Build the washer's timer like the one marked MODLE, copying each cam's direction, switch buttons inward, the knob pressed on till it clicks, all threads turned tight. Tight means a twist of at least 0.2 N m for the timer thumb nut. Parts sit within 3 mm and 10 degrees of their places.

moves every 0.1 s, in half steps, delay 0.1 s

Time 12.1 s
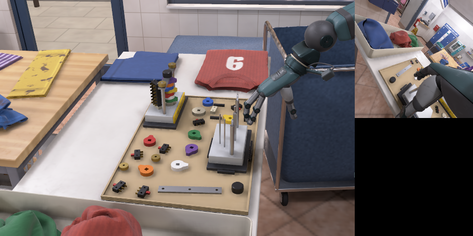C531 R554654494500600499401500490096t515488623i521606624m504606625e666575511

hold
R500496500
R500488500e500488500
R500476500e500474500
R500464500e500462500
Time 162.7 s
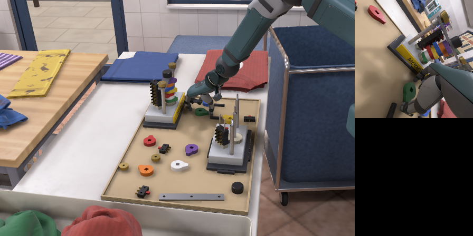C531 R511698585510598519412500548040t514510624i515586626m506544574e572578526

R504502509466566532500t501502500i500497500m500500497
R505502507469564535500t502501500i500499500
R505502507475562539500t501497500i500503500m500500503
R506502504481552536500t502496500
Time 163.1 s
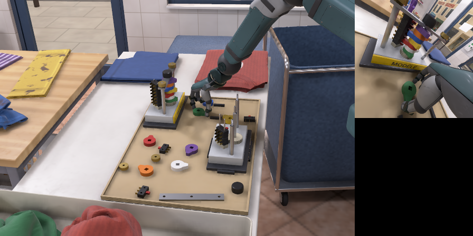C531 R511698586490599493443500582035t514512624i515581625m506544570e574578528

R505504502486540530500m500500504
R505504502493524520500t502497500
R503502501498512512500
R500502500500504504500
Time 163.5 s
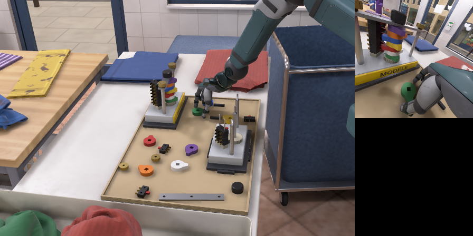C531 R511698587466594489470500595040t515509624i515584625m506544574e575578528

R500502500
R500502500500500500500t501500500
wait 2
Rt500501500
Rt499501500
Rt499502500
Ri500499501
R498500501503492492500
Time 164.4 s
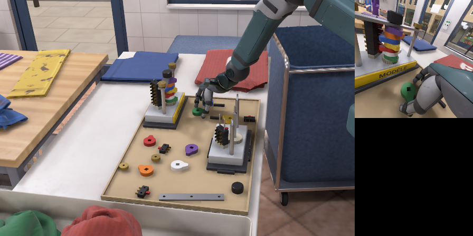C531 R511698586464593489472500596041t516508624i515585625m506544574e575579529

R496500500508474479500
R490500498515456468500t499501500
R488500492522442460500
R491502493523442462500
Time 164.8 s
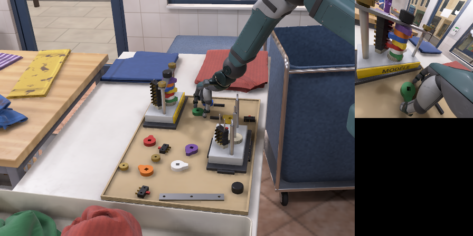C531 R511698587479597490456499590039t516509624i515584626m506544574e574579528

R493502494521452472500
R495502493515468483500i500501499
R495502493508484492500
R496502495503494497500t500499500
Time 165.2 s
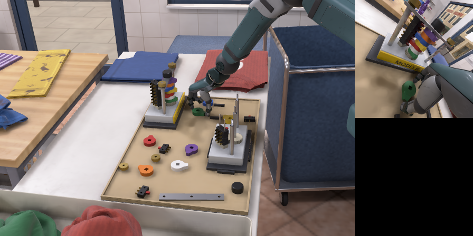C531 R510698586501600501428500570039t515510624i514584626m506544574e573579527

Ri501500500
hold
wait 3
Rt500505500i500494500
hold
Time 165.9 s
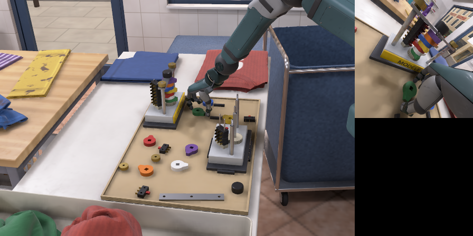C531 R510698586502600503426500568040t515509624i515585625m506544574e573579527

hold
Rt500504500i500495500
Rt501504500i501495500
hold
Rt501504500i501495500
Rt500499500i500495500
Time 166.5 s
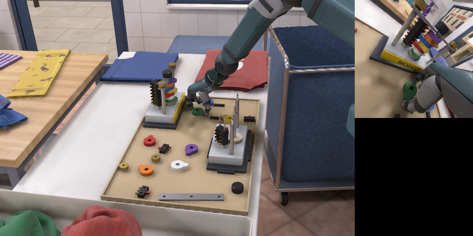C531 R510698586502600503426500568031t515515624i515578625m506544574e573579527

Rt500502500i500497500
Rt500503500i500497500m500500497
Rt500505500i500496500
Rm500500497
R509496501m500500497
R520488502500502500500i501495500
